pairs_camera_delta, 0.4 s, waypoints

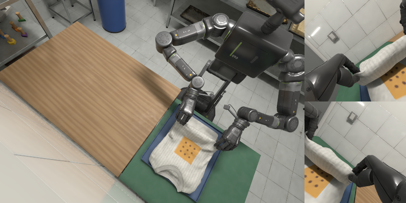R 170 113 839, -29 79 54, -26 48 -84, 1, tips 22 36 125, 22 54 127, 5 50 126, -12 47 121, -27 49 110. L 346 233 809, -42 71 57, 46 -37 81, 2, tips 12 -34 125, 23 -49 125, 5 -53 127, -13 -48 122, -28 -49 110. Base. Camera 945, 11 -41 -91

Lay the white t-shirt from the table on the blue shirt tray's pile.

R: position x=+34 y=-29 z=+88 rotation rx=-2.1 ry=-1.0 rz=+0.1 grip=-1 thumb thumb_x=-4 thumb_y=+28 thumb_z=-12 index index_x=-3 index_y=-20 index_z=-8 middle middle_x=+0 middle_y=-8 middle_z=-5 ring ring_x=+0 ring_y=+0 ring_z=+0 little little_x=+0 little_y=+0 little_z=+0 | L: position x=+34 y=-28 z=+89 rotation rx=-2.1 ry=-1.6 rz=+0.4 grip=-2 thumb thumb_x=+6 thumb_y=-29 thumb_z=-11 index index_x=-5 index_y=+16 index_z=-7 middle middle_x=-1 middle_y=+11 middle_z=-6 ring ring_x=+0 ring_y=+1 ring_z=+0 little little_x=+0 little_y=+0 little_z=+0 | base forward=+0 left=+0 turn_left=+0.0
